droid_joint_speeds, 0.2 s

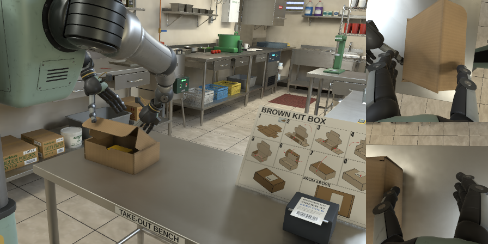R joints 73 -4 -101 30 -48 28 130, 652 106 67, -2 58 -81, 100 3 0, 119, tips 0 -69 145, 23 67 147, 0 67 147, -23 67 147. L joints 74 54 -83 116 -61 1 148, 475 112 189, 6 -50 -86, -100 0 -7, 126, tips 0 76 145, 23 -74 147, 0 -74 147, -23 -74 147. Torso joints 817. Base. Camera -449 -743 546, 83 47 -30, 50 -86 5

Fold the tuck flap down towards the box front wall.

[0.00, 0.00, 0.00, 0.00, 0.00, 0.00, 0.00, 0.06, 0.000, 0.000, 0.000, 0.000, 0.000, 0.000, 0.000, 0.000, 0.000, 0.000, 0.000, 0.000, -0.18, 0.04, -0.04, -0.02, 0.31, -0.33, -0.32, 0.00, 0.000, 0.000, 0.000, 0.000, 0.000, 0.000, 0.000, 0.000, 0.000, 0.000, 0.000, 0.000, 0.000, 0.000, 0.000, 0.00]
